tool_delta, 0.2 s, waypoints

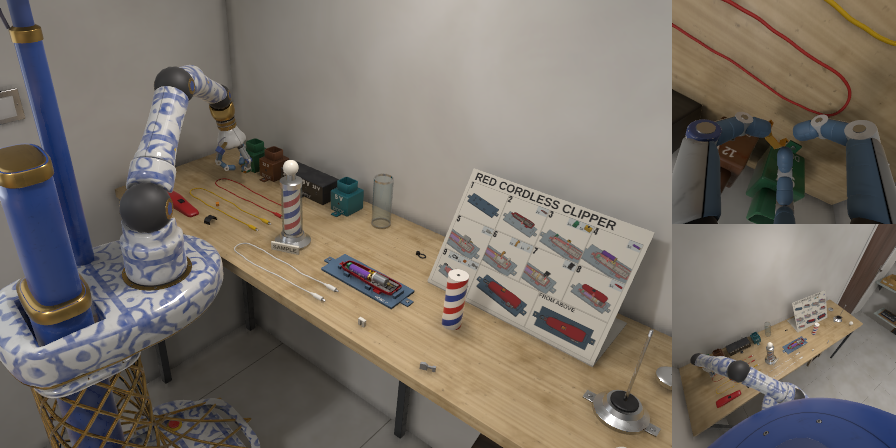R -302 827 1720, 17 98 6, -73 8 68, 29, tips 0 -24 133, 17 10 131, -19 13 132. Base. Camera 872, 1 52 86, 100 -1 0

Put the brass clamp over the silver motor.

R492456458500501525485t500502498i500500500m502497498 B500500500
